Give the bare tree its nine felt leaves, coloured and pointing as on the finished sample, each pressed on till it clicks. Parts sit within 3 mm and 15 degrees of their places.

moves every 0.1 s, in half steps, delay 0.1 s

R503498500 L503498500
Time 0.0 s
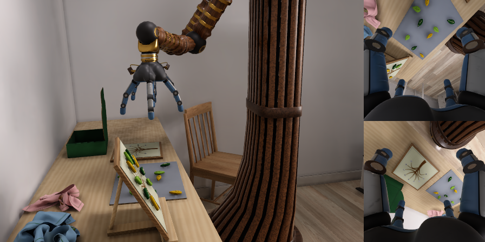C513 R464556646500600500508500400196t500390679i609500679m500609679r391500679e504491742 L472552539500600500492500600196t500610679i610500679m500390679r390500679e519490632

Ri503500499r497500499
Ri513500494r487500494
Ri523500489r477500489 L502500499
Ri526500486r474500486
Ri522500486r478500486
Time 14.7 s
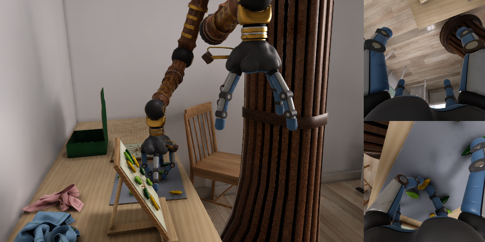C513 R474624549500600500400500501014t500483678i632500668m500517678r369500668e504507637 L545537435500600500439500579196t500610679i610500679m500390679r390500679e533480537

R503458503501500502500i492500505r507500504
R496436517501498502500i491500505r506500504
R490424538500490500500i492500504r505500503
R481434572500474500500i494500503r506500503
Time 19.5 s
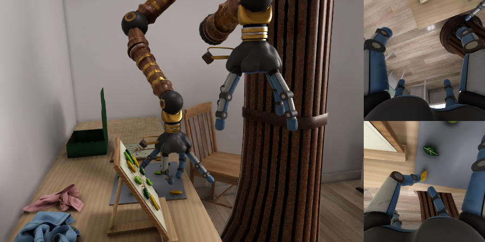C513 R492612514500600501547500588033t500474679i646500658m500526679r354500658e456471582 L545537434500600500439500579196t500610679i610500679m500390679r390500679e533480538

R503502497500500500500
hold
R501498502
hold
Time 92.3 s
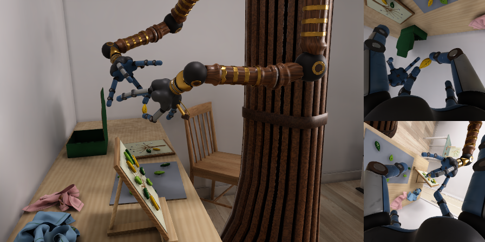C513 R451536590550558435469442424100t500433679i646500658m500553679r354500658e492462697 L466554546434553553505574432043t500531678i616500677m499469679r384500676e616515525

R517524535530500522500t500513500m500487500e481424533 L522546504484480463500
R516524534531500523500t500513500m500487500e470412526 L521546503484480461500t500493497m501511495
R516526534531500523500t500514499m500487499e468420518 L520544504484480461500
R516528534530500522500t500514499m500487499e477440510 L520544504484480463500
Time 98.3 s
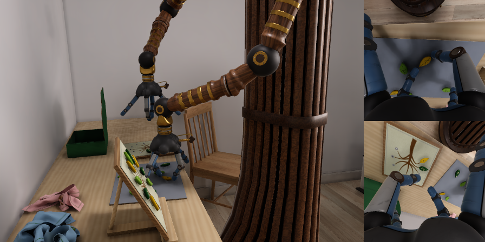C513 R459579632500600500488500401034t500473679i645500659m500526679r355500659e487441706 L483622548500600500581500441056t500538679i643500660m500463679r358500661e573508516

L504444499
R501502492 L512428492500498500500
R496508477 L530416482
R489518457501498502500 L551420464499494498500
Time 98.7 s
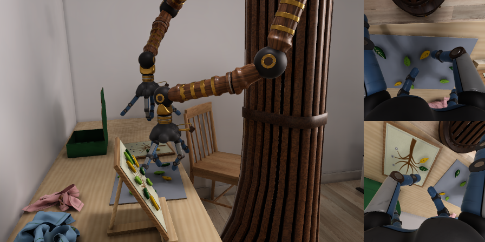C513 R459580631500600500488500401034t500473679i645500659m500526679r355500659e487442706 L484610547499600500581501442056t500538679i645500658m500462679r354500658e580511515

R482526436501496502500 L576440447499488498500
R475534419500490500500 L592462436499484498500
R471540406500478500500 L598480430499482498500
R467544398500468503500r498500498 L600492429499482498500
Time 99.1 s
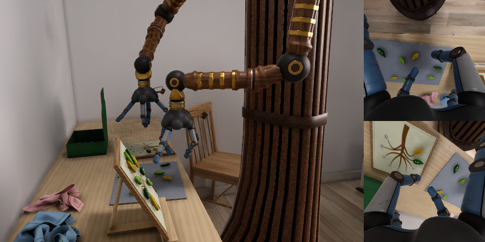C513 R455586618501600500492500400034t500473679i645500659m500526679r355500659e478451696 L498596537499600501586501448056t500538679i646500657m500462679r354500658e602515520

R466546397500464503500 L602498428497482497500
R468544396498464501500 L602500428497482497500
R468544396498464501500 L600502426499482498500
R467542398500464503500 L598502423497482500500
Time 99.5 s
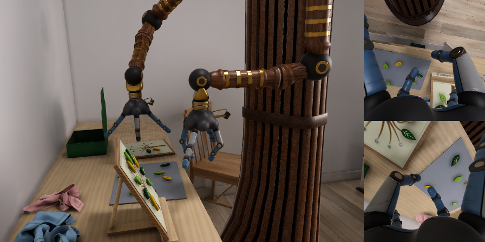C513 R447596595500600500519500402034t500473679i645500659m500526679r356500659e463460674 L520594521499600501592501461056t500538679i646500657m500462679r354500658e624514530

R469542400500466503500 L596502422497482497500
R468538406498470501500 L598502420497482497500
R473534417498474501500 L596502419499482498500e540484537
R479528430498482501500 L594500419499484498500e530484535
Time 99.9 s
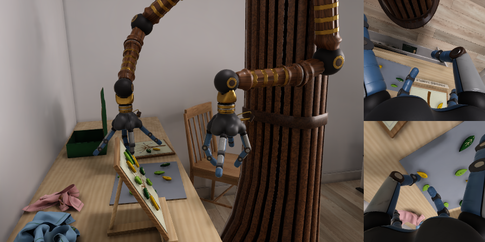C513 R439606572500600500544500410034t500473679i645500659m500526679r356500659e453467649 L541594503500600501596501474056t500538679i646500657m500462679r354500658e638511539

R484520445500492503500 L591500419499484498500
R489514460 L591500419499484498500
R493510474498500501500 L591500416497486500500
R495504485 L588500415497492500500
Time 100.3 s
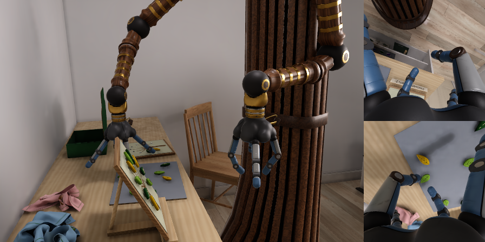C513 R435612559500600501551501414034t500473679i645500659m500526679r356500659e452471634 L561595485500600501599500486056t500538679i646500657m500462679r354500658e644508545

L587500417499496498500
L582500424
R503498500 L571500433
L559500443
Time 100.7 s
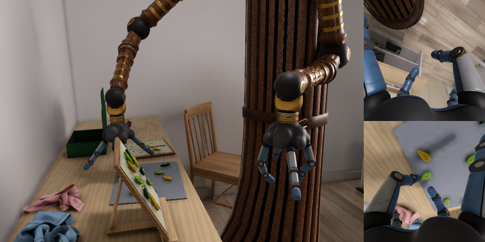C513 R434613558500600500551500414034t500473679i645500659m500526679r356500659e452472632 L580595466500600501599500490056t500538679i646500657m500462679r354500658e645507546

L549500455
L538500467
L526498478
L515498487
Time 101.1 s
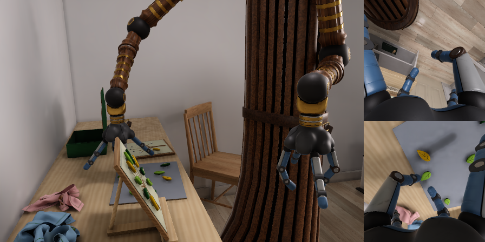C513 R434613557500600500551500414034t500473679i645500659m500526679r356500659e452472632 L591595456500600501599500490056t500538679i646500657m500462679r354500658e644508543

hold
hold
hold
hold
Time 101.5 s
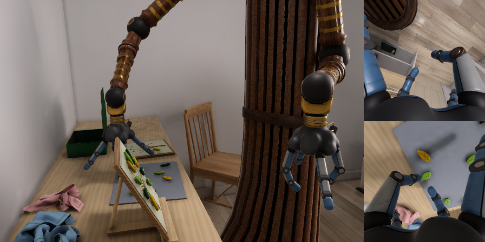C513 R434613557500600500551500414034t500473679i645500659m500526679r356500659e452472632 L592595454500600500600500490056t500538679i646500657m500462679r354500658e644508543

hold
R502498499 L503502500
hold
hold
hold
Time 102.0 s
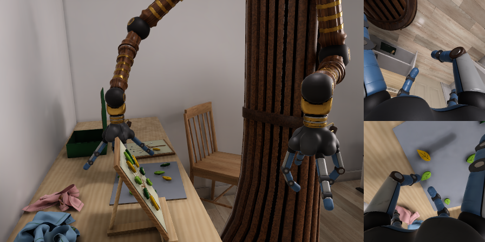C513 R434613557500600500551500414034t500473679i645500659m500526679r356500659e452472632 L592595454500600500600500490056t500538679i646500657m500462679r354500658e644508543

R503506500500498500500
R506516500500496500500
R507524499500496500500
R507526499501496502500
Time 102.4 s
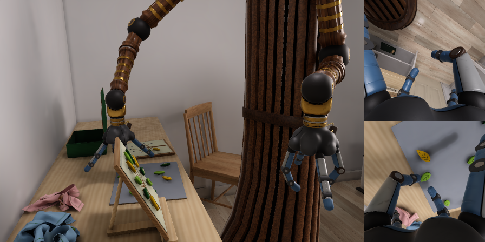C513 R434616557500600500553500415034t500473679i645500659m500526679r356500659e453473631 L592595454500600500600500490056t500538679i646500657m500462679r354500658e644508543

R506526500
R506526500498498501500
R503520500
R501516502
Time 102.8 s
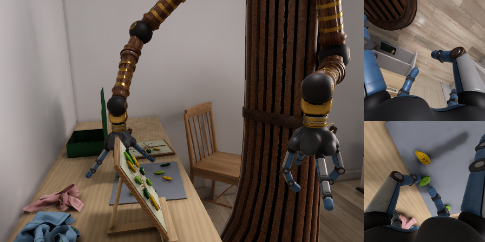C513 R435622557500600500555500416034t500473679i645500659m500526679r356500659e455476627 L592595454500600500600500490056t500538679i646500657m500462679r354500658e644508543

R503512500500500500500
R503506500
R502502499
hold
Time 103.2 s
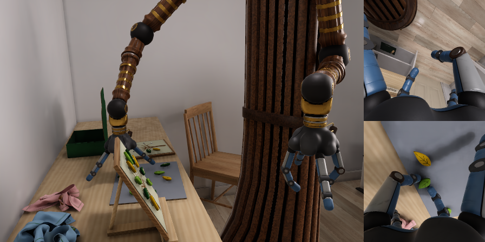C513 R435624557500600500555500416034t500473679i645500659m500526679r356500659e457478626 L592595454500600500600500490056t500538679i646500657m500462679r354500658e644508543

R501498502
hold
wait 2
Rt500505500m500496500r498500498
hold
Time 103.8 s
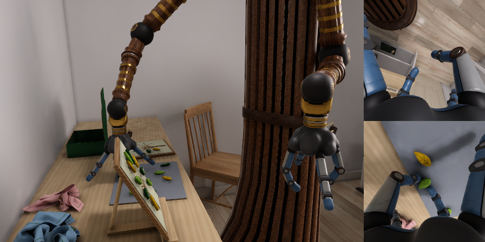C513 R435624557500600500555500416034t500473679i645500659m500526679r356500659e457478626 L592595454500600500600500490056t500538679i646500657m500462679r354500658e644508543

Rt500506500m500495500
Rt500506500m500495500
Rt500505500m500495500
Rt500501500m500499500
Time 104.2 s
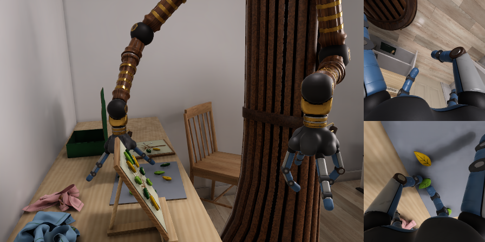C513 R435624557500600500555500416023t500480679i645500659m500522679r357500660e457478626 L592595454500600500600500490056t500538679i646500657m500462679r354500658e644508543

Rt500504497i501500499m500495497r498500498
Rt500507495i497500502m500490494r502500501
Rt500509495i493500506m500488493r506500505
Rt500508496i491500507r508500506
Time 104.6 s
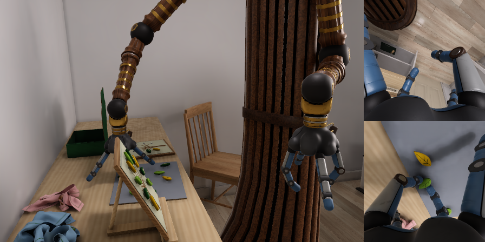C513 R435624557500600500555500416020t500481679i643500660m500521679r358500661e457478626 L592595454500600500600500490056t500538679i646500657m500462679r354500658e644508543

Ri493500505r506500505
Ri494500504r504500503
R503488500i493500504r502500501
R503470500i493500505r502500501
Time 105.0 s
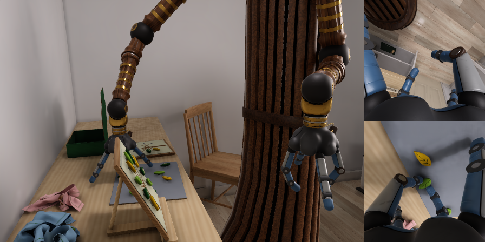C513 R435624557500600500555500416020t500481679i632500668m500520678r368500669e457478626 L592595454500600500600500490056t500538679i646500657m500462679r354500658e644508543

R502450509i492500505e475468527
R504434520500498500500r504500502
R507430544500490500500i500500499r505500503 L501498502
R511440580502478499500i500500499r506500503
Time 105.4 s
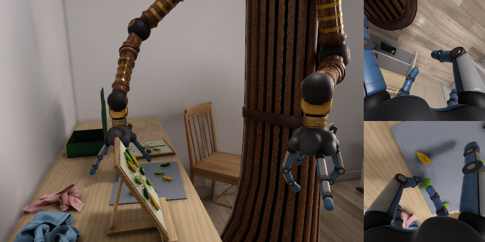C513 R435614559499600500555500417020t500481679i624500674m500520678r371500671e452472633 L592595454500600500600500490056t500538679i646500657m500462679r354500658e644508543

R512458606500470497500i498500501r505500503
R516478616500466497500i494500503r504500502
R517492620502466499500i494500503r504500502e497450569
R517500620502466499500e500452561
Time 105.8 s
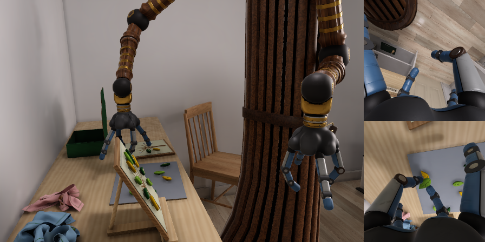C513 R438605580499600500572500430020t500481679i622500675m500520678r378500675e450460652 L592595454500600500600500490056t500538679i646500657m500462679r354500658e644508543

R516502616500466497500i497500501r503500501e520470572
R516504613500468497500e554498593
R517508607502472499500i498500501r502500501e578518599
R516510595500476500500r503500501e583526584 L503500500
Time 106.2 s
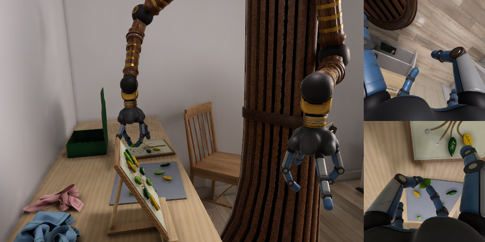C513 R441606607500600500587500451020t500481679i617500677m500520678r382500676e456454670 L592595454500600500600500490056t500538679i646500657m500462679r354500658e644508543

R513510579501482502500e575524565
R510510560e554516543
R505510543500498500500e528504523
R504506529
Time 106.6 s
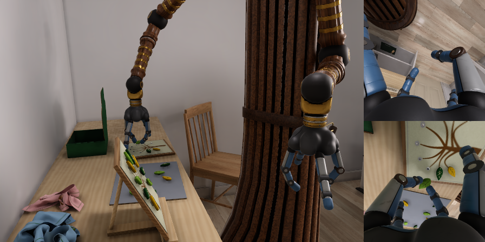C513 R443608625500600500593500463020t500481679i616500677m500520678r385500677e472458685 L592595454500600500600500490056t500538679i646500657m500462679r354500658e644509543

R504502517
R504500507
hold
hold
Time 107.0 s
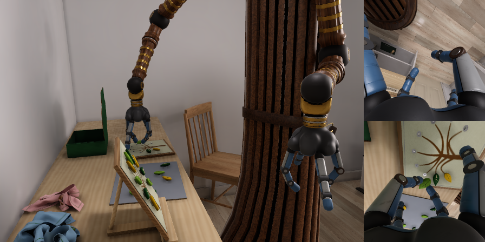C513 R444610629500600500593500464020t500481679i616500677m500520678r385500677e474458687 L592595454500600500600500490056t500538679i646500657m500462679r354500658e644508543

hold
hold
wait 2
R503512500
R503528500
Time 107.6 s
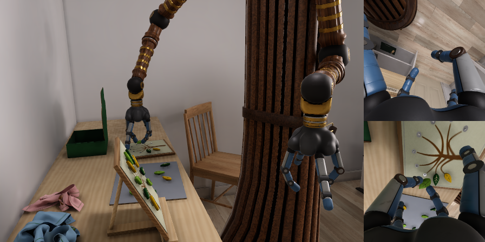C513 R443610629500600500593500464020t500481679i616500677m500520678r385500677e474458687 L592595454500600500600500490056t500538679i646500657m500462679r354500658e644508543

R504536499501500502500
R503534500
R503528500e512528490
R503522500e520528496
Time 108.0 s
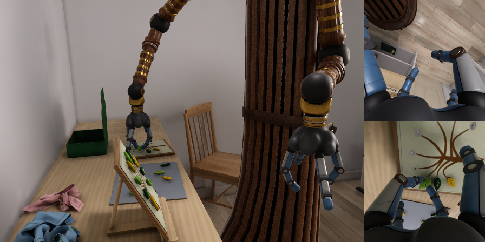C513 R444618629500600500593500464020t500481679i616500677m500520678r385500677e474463683 L592595454500600500600500490056t500538679i646500657m500462679r354500658e644508543

R503514500e521524497
R503510500e520518499
R503508500e511514498
R503506500
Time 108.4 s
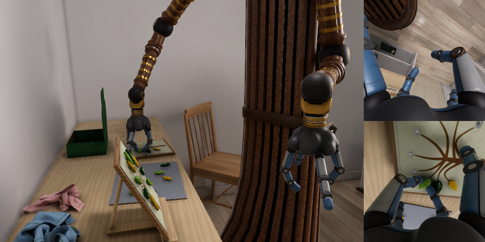C513 R444622629500600500593500464020t500481679i616500677m500520678r385500677e478468682 L592595454500600500600500490056t500538679i646500657m500462679r354500658e644508543

hold
hold
R502502499t500513493i503500498m500481490r496500498
Rt500521488m500471482
R503504500t500522486i502500499m500469480r498500499
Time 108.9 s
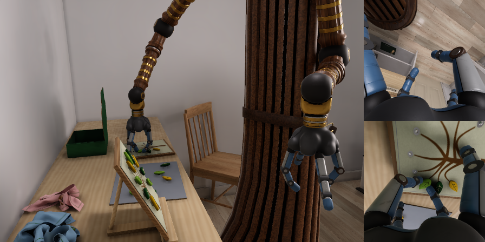C513 R444622629500600500593500464019t500482678i617500676m500520678r383500676e479469682 L592595454500600500600500490056t500538679i646500657m500462679r354500658e644509543

R503506500i499500500r501500500
R503508500i498500501r502500501
R503510500
R503512500
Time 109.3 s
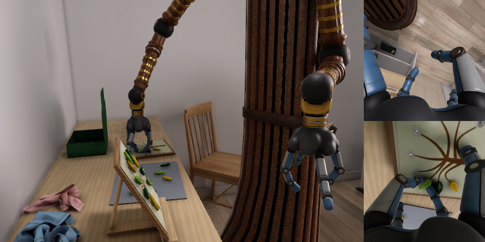C513 R444622629500600500593500464018t500483678i617500676m500520678r383500676e479469682 L592595454500600500600500490056t500538679i646500657m500462679r354500658e644509543

R503514500
R503516500
hold
hold
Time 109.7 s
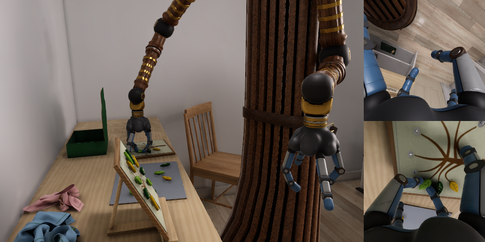C513 R444623629499600500593501464018t500483678i616500677m500520678r384500677e478470681 L592595454500600500600500490056t500538679i646500657m500462679r354500658e644508543

R503512500t500511494m500483491
R503508500t500501500m500499500
R503502500t500499500m500501500
R503496500t500498500m500501500
R503482500t500498500m500501500
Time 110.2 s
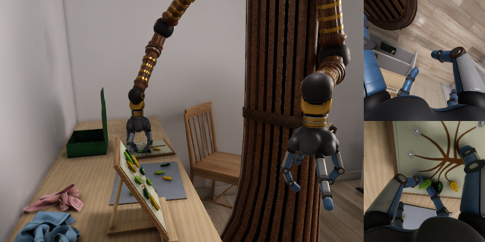C513 R444622629500600500593500464022t500481678i616500677m500522678r384500677e479469682 L592595454500600500600500490056t500538679i646500657m500462679r354500658e644509543

R504462499499502498500t500499499m500501499
R509440486t500497500i505500497m500501500r495500497
R518432469500508500500t500497500i516500491r484500491
R531442444500532500500t500497501i517500490m500501501r483500490
